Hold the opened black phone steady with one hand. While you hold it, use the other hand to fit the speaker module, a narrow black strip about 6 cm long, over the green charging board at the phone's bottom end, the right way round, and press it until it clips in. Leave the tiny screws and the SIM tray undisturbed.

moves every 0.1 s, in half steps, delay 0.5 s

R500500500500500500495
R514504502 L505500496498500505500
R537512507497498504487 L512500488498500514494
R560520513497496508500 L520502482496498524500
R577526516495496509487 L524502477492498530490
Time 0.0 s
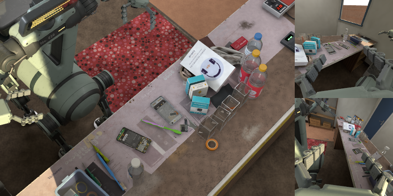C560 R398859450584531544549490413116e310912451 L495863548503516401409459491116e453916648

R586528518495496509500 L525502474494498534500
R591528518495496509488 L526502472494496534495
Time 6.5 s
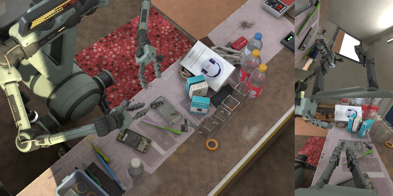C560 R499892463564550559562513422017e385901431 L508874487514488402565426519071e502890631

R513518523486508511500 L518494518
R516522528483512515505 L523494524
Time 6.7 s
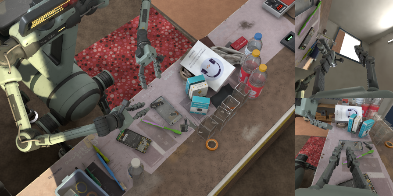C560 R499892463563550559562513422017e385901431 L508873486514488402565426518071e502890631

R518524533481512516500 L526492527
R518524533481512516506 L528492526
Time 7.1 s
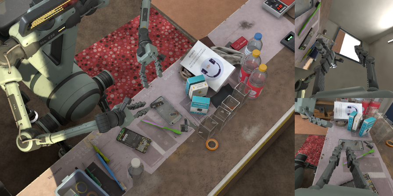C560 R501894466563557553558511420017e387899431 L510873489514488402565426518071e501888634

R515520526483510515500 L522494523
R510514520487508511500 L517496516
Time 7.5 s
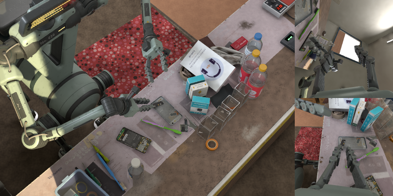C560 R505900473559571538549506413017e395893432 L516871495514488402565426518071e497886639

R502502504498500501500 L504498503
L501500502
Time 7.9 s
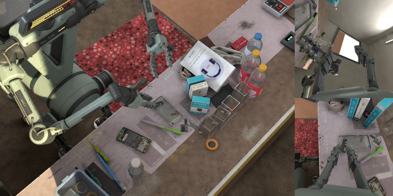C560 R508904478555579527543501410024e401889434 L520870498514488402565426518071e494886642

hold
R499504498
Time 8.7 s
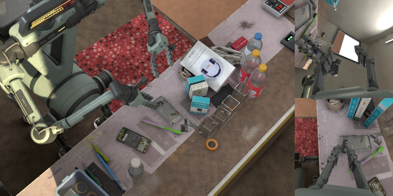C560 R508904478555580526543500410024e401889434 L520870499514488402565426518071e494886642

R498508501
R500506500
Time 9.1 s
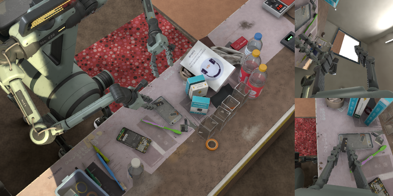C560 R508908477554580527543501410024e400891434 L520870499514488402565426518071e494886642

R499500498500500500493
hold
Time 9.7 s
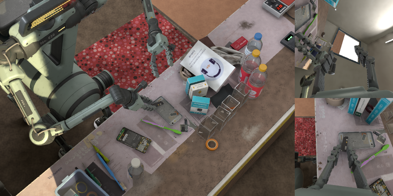C560 R507909477554580527543501410024e400892434 L520870499514488402565426518071e494886642

hold
hold
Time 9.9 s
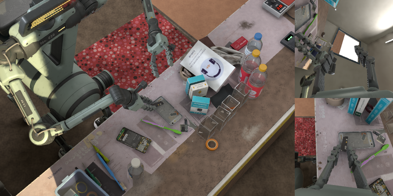C560 R507909477554580527543501410023e400892434 L520870499514488402565426518071e494886642

hold
hold
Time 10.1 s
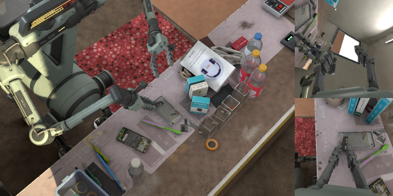C560 R507909477554580527543501410018e400892434 L520870499514488402565426518071e494886642

R500474500 L483506488499500503500
R496450497502500499500 L465512474498500505500
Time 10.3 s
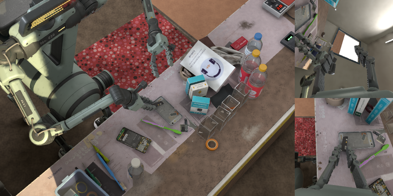C560 R507909477554580527543501410018e400892434 L520870499514488402565426518071e494886642

R485444483510500493500 L451516463499498507500
R470450466518500487500 L444520458498498510500
R460458453525502483500 L440522453498500510500
R455464448531502481500 L438524454498500510500
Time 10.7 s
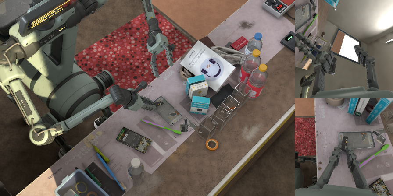C560 R507909477554580527543501410018e400891434 L520870498514488402565427518071e495887641

R454470447531500481500 L438526454498500510500
R454470447530500479500 L437526453500500509500
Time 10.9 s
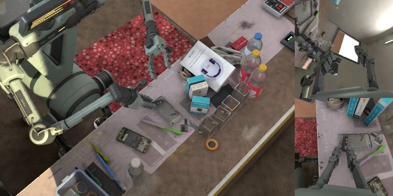C560 R507902477555578528543502410018e399889432 L515872495515487402567428519071e497888638

R454468447530502479500 L440524453501502511500e510554433
R452468446531502481500 L443520452500502509500e504556429
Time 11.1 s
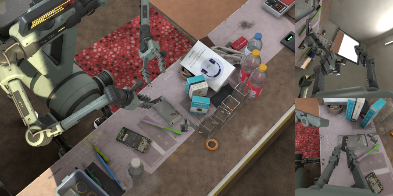C560 R503897472560573534543507410018e391892429 L508874490516487402570431520071e499893633

R452468446531502481500 L455514444499500507500e503554419
R453470445531502481500 L471506434500500504500
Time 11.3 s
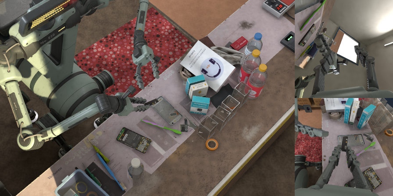C560 R497893466565563542543514411018e382896428 L502876485517487402572434521071e501899627

R453470445531500481500 L482500426
R455470448528500480500e466536521 L490496425501502502500
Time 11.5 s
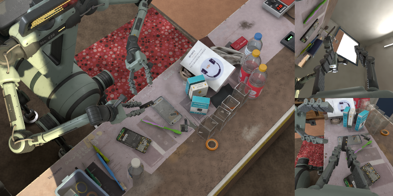C560 R492890460570553548544521413018e373901428 L495879479517487402574437522071e502906619

R464476457523500484500 L495494438
R475482470519500489500 L497496457
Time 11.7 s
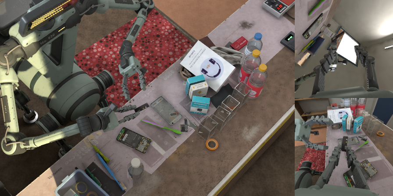C560 R487886454574541553545527415018e366904428 L489881474518487402577440522071e502913610

R486488485510500493500 L499498476
R494494492505500497500 L501500488
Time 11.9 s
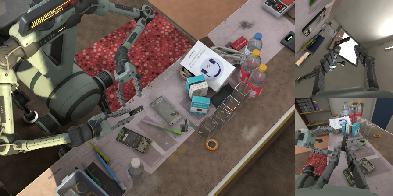C560 R481882448577529556547534418018e361908430 L486882466518487403577441522071e502917599

L500500496
R500500500
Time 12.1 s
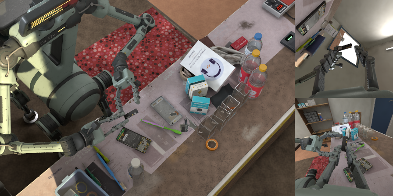C560 R476879442579517559550538422018e358911432 L485881458518487402578441522071e503918590

hold
R500500500
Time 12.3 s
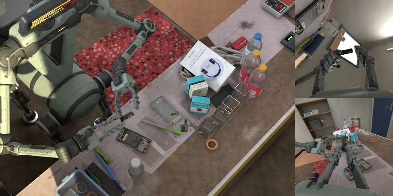C560 R474877439580510559551541424018e357912433 L484881454517487402578441521071e503919587

hold
hold
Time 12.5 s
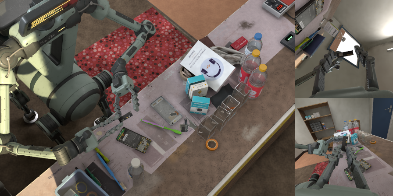C560 R473877439580509559551542425018e357913433 L484881453517488402578441521071e503919586

L500498496498500501500
L500496491
L498494487
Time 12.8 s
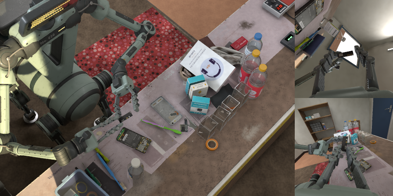C560 R473877439580509560551542425018e357913433 L484881453517488402578441521071e503919586

L498492486498502501500
L498492486
L498492487499502498500
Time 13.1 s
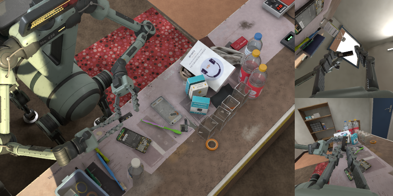C560 R473877439580509560551542425018e357913433 L484880452517487402578441522071e503919586

L497494490499502498500
L499496494
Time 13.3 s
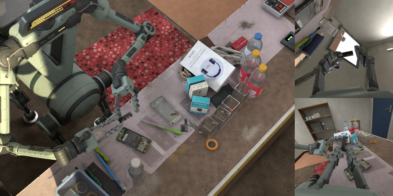C560 R473877439580509560551542425018e357913433 L484880451517487402578441522071e503919584

L500496496
hold
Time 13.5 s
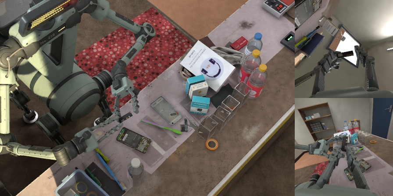C560 R473877439580509560551542425018e357913433 L484879449517486402579442522071e503919582

L499500498
L500500500500500500488
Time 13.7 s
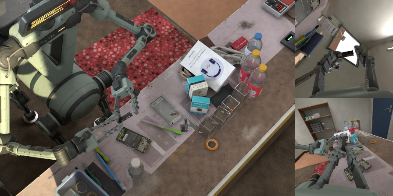C560 R473877439580509560551542425018e357913433 L484878448516486402578441521071e503919581

hold
hold
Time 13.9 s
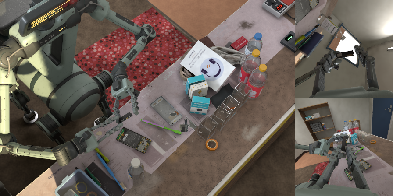C560 R473877439580509560551542425018e357913433 L484878447516486402578441521071e503918581

hold
hold
hold
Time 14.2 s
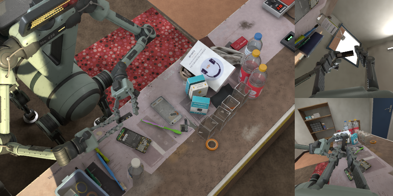C560 R473877439580509560551542425018e357913433 L484878447516486402578441521071e503918580

hold
L500500500500500500497
hold
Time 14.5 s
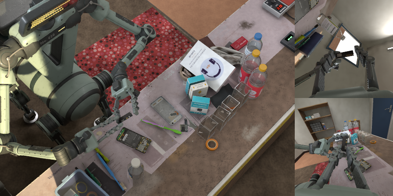C560 R473877439580509560551542425018e357913433 L484878447516486402578441521066e503918580

hold
R498500501500500500509
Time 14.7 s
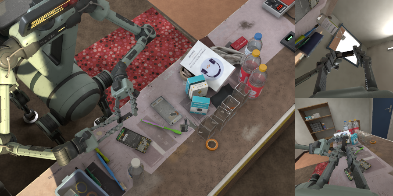C560 R473877439580509559551542425018e357913433 L483878447516486402578441521061e503918581

hold
R500500500
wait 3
R495496494498502501500 L501502502503500496500
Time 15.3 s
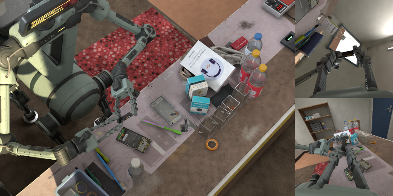C560 R473877439580509559551542425018e356913433 L483878447515486402578441521061e503918581

R483488484498504505500 L503508505509500491500
R472478474496506511500 L504512509516502483500
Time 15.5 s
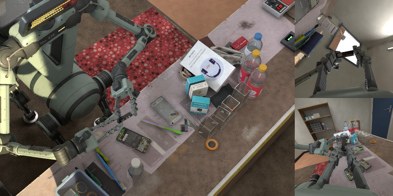C560 R473877439580509559551542425022e357913433 L484878447516486402578441521061e503918581

R463470465494508514500 L505516511523504478500
R461468461494510514504 L503516510524504475500
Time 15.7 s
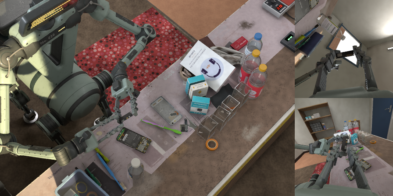C560 R473877439580509559551542425027e357913433 L484878447516486402578441521061e503918581

R463470460494510516500 L497516508524504475500
R473478466493510517508 L493514503525504474500
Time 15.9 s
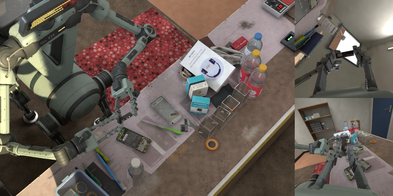C560 R472876438580510559550542424027e355911432 L484878448515487402577439520061e505916581

R489486477493510517500 L491512500525504474500e532430487
R506494488493510519512 L488512499525504474500
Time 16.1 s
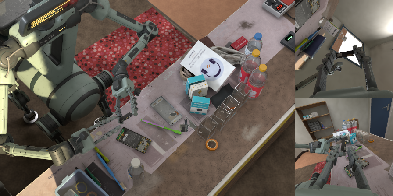C560 R468873434581515556546543422027e351907430 L484880449514493401572433515061e510909584

R521504499492512520500 L488512499526504476500
R531510505492512520504 L487510500526506476500
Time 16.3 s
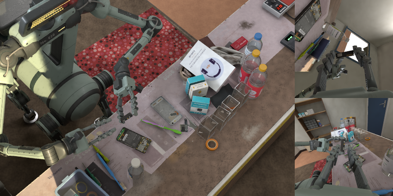C560 R464870430582521553540544419027e348902428 L484882450512501401566425507061e514902584

R535512508492512520500 L487510500525506474500
R536512505492512520504 L488510499525504474500
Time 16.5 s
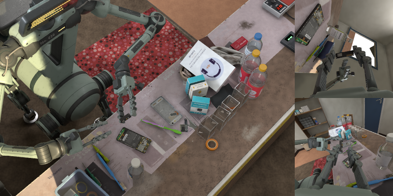C560 R462868427583528549534544417028e347897426 L483883450511509401558418499061e517895583

R534510506492512520500 L488510497524504475500
R534510506492514520504 L488510497524504475500
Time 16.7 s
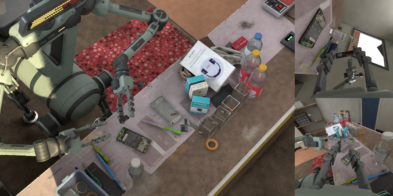C560 R463867426582535544527544414039e348894424 L482884450511518402549414490061e519889581

R535512508492514520500 L487510500525504474500
R534512506493512519504 L488510499525504474500
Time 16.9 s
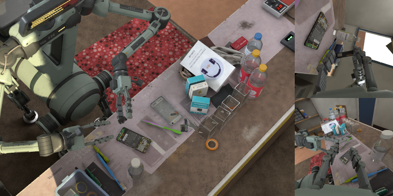C560 R467869426581543539520543412044e352891423 L481886450511526404540411480061e521883578

R534512506494512520500 L488510499524504475500
R534512506492512520504 L488512499524504475500
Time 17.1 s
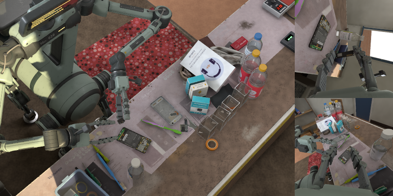C560 R471870427579550534513541410048e356888421 L479887450513534407531409471061e521879574

R534510506492512520500 L488510499525504474500
R534510506492512520504 L488510499525504474500
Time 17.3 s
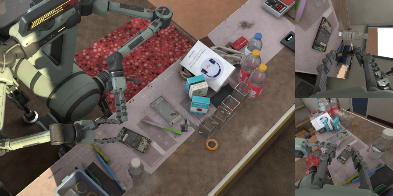C560 R475871428577558528505539408052e360885421 L478888450515541410522410463061e521874569

R534512506492512520500e530482503 L487510502524504475500e486456451
R533512509492512520504e555468509 L487510500524504475500
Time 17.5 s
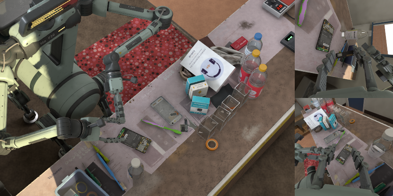C560 R479873428572566522496536407056e366881420 L476889450519549415509413452061e521870565

R534510506491512522500e562470514 L488510499525504474500
R535510508490512520504e559468516 L489510501526502476500
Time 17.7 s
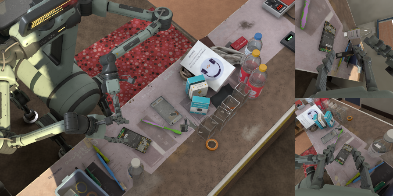C560 R483874429567572517489533406060e372878420 L475891449523555420500417444061e520866559

R532512507492512520500e558470519 L488510499524502475500
R532510507492512520505e557468521 L488508499524504475500
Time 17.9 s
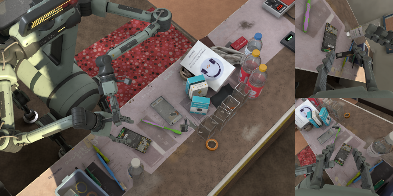C560 R486875430564576513484530406064e377875421 L474892450526559423493422438061e519861554

R532514507492512520500 L488508499524504475500
R527522505493512517500 L491510500525504474500
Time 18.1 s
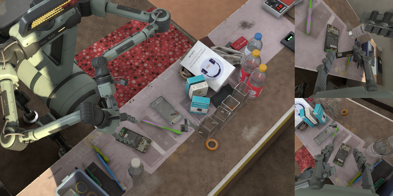C560 R490876430558581508477525406068e384871422 L472893449531563429485429431061e516856548

R520534504494510514500 L493512499525504474500
R513548500494508512500 L496518497524504475500
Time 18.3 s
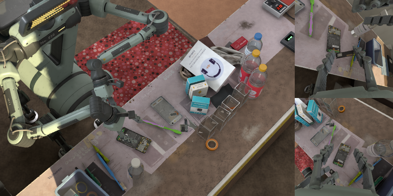C560 R494878431550587501469519407072e391868424 L471894449538567436476440423061e513853543

R506558499495506509500 L501522497524504475500
R502566499497506508500 L505524497524504475500
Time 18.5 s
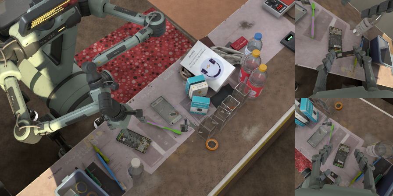C560 R497879432544590498465515407077e397864427 L470895449542568440471448420061e510850537

R502568499497506508500 L509526496524504475500
R502560499496504506500 L511524495523504478500
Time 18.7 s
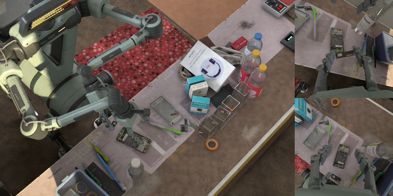C560 R500882432538592494460510409077e402863429 L469896449548569446465459416061e506847532

R500546500496502506500 L507520497516502483500
R500528500 L504514498510502489500
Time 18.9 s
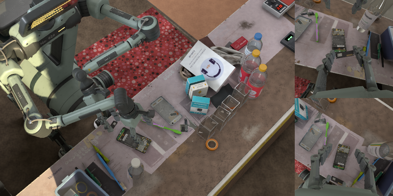C560 R501888432534594491457506410077e403865430 L469898449554569452460471413061e503846528

R500516500499502503500 L504508500506502495500
R500508500
